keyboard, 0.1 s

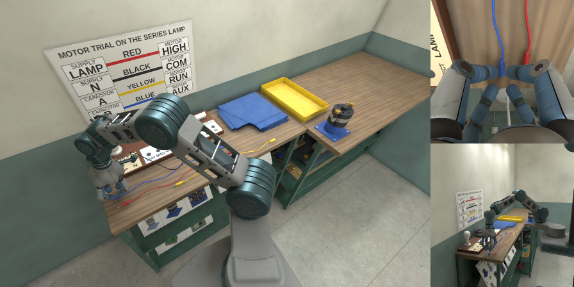R -379 697 387, -10 99 -7, -22 -9 -97, 25, tips 0 -22 157, 22 0 157, 0 22 157, -22 0 157. Base. Camera 749, 0 74 67, 100 0 0

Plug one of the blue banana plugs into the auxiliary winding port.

> f7 w1
